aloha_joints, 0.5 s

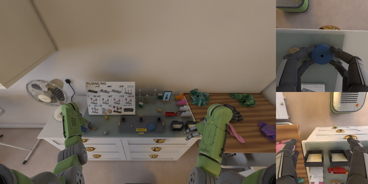R joints 30 -30 81 59 125 142 5, 400 -383 157, 0 0 -100, 0 100 0, 126, tips 18 -74 147, 18 74 147, -18 74 147, -18 -74 147. L joints 28 19 20 56 141 117 23, 517 432 31, 0 0 -100, 0 100 0, 37, tips 19 26 146, 18 -26 146, -18 -26 146, -18 26 146. Torso joints 777. Base. Camera 116 1 827, 72 0 -70, 0 -100 0
[0.494, 0.330, 0.343, 0.980, 2.462, 2.034, 0.394, 0.29, 0.019, 0.026, 0.146, 0.018, -0.026, 0.146, -0.018, -0.026, 0.146, -0.018, 0.026, 0.146, 0.531, -0.527, 1.414, 1.031, 2.184, 2.470, 0.079, 1.00, 0.018, -0.074, 0.147, 0.018, 0.074, 0.147, -0.018, 0.074, 0.147, -0.018, -0.074, 0.147, 0.777, 0.000, 0.000, 0.000]

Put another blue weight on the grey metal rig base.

[0.468, 0.216, 0.482, 1.085, 2.344, 2.234, 0.302, 0.17, 0.018, 0.015, 0.142, 0.018, -0.008, 0.140, -0.018, -0.008, 0.140, -0.018, 0.007, 0.140, 0.533, -0.529, 1.415, 1.032, 2.185, 2.470, 0.077, 1.00, 0.018, -0.074, 0.147, 0.018, 0.074, 0.147, -0.018, 0.074, 0.147, -0.018, -0.074, 0.147, 0.777, 0.000, 0.000, 0.000]
